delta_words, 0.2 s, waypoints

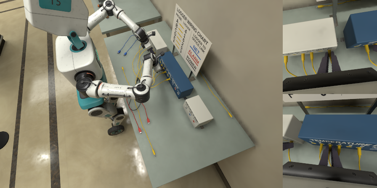R 108 913 724, 41 85 33, 33 20 -92, 11. L 42 914 905, 37 92 13, 34 0 -94, 11. Base. Camera 973, -6 88 47, 100 7 0

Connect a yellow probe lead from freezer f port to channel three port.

R right 1 near 1 tipright 1 open 13 L up 1 open 13 B500500500
